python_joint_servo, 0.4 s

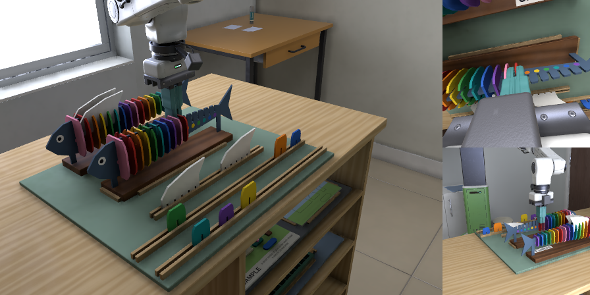R joints -72 69 100 60 -76 -71 -14, 786 325 909, 0 -1 -100, 37 -93 1, 3. Torso joints 583. Camera 25 604 1259, 78 -40 -48, -47 -88 -2
arm.servo_j([-1.248, 1.205, 1.741, 1.048, -1.332, -1.246, -0.247])
arm.gripper.move(0.003)
torso.move(0.583)

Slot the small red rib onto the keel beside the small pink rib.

arm.servo_j([-1.248, 1.204, 1.740, 1.048, -1.333, -1.248, -0.247])
arm.gripper.move(0.018)
